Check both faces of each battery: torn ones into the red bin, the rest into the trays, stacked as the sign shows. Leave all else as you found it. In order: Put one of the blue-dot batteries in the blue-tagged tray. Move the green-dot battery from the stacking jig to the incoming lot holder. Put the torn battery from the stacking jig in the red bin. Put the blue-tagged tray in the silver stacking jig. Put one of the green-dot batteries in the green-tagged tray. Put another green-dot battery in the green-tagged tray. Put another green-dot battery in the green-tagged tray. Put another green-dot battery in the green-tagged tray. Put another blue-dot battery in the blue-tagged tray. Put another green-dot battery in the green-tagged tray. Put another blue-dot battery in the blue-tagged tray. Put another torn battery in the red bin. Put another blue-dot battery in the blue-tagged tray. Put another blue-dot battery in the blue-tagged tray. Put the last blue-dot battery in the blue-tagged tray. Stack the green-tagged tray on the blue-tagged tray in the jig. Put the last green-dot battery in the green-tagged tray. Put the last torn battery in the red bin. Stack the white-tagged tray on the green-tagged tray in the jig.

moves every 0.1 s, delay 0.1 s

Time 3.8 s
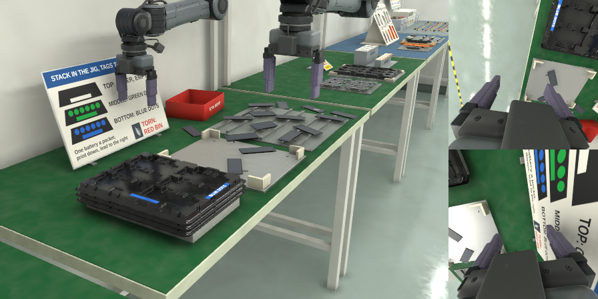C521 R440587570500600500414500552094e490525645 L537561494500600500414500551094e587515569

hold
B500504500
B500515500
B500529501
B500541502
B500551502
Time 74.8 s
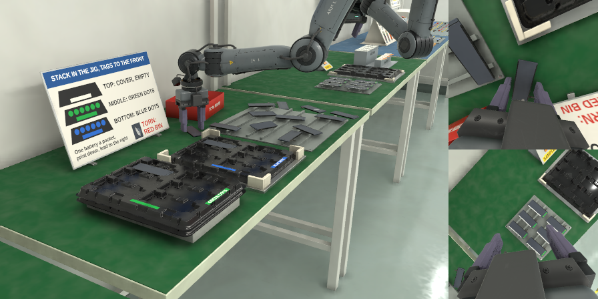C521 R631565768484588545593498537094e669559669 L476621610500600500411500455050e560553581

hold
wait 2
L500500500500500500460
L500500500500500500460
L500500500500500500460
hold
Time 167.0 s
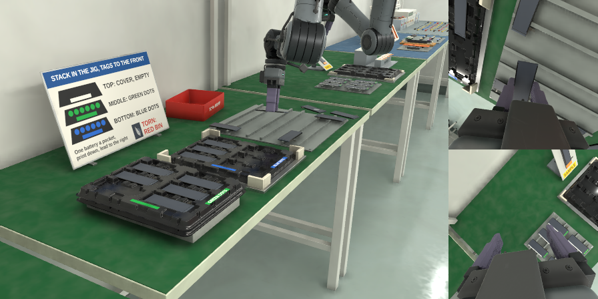C521 R602565785484588545593499537094e641559686 L536603604492595471529530591037e547537532

L472493455488501503500
L471493456489501502500
L471493456489502502500
L471493455488502503500
L471493455488502503500
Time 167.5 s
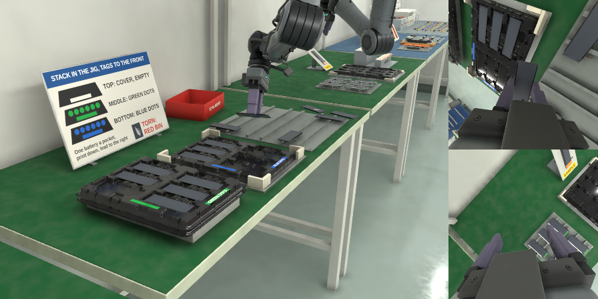C521 R602565785484588545593499537094e641559686 L519599579486586451530550581037e542526523

L471493456488501502500e488480488
L472493456488501502500
L472492456488502502500
L472492456488502502500
L472492457489501502500
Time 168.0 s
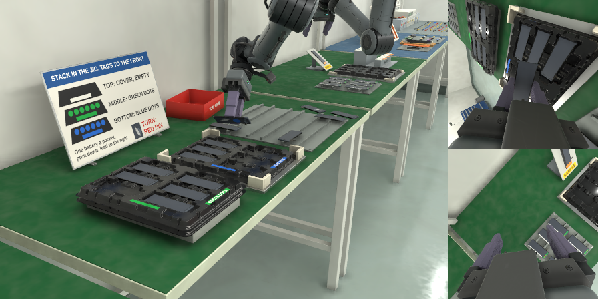C521 R602566785484588545593499537094e641559686 L505596557482574436530567568037e538517518

L473492460490501502500
L478494467491501501500
L484496477493501501500
L492498488
L497499495
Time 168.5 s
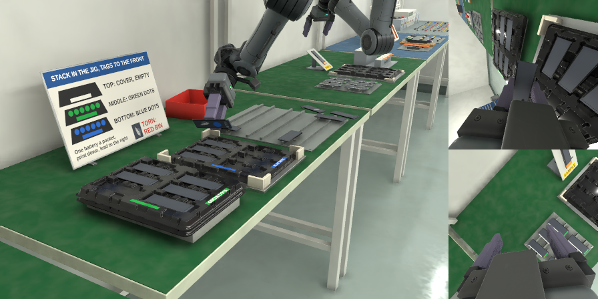C521 R602565785484588545593499537094e641559686 L493592539479562425529577556037e536510515

L500499498499500500500
hold
hold
hold
hold
hold
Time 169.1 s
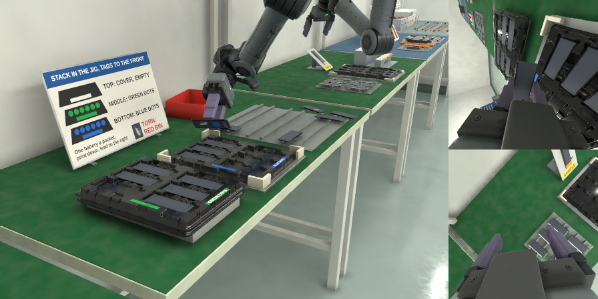C521 R602566785484588545593498537094e641559686 L493592538479562424529578555037e536510515

L498502512503499501500
L495503525506497502500
L493504539510495503500
L492505549512493504500
L491505553513492505500
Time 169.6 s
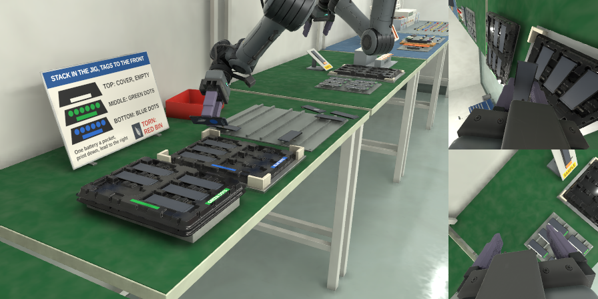C521 R602566785484588545593498537094e641559686 L490594554482571432521571567037e536520520

L490505555513492504500
L491506555513492503500
L491506555514491504500
L491505555514491503500
L490505555513491503500
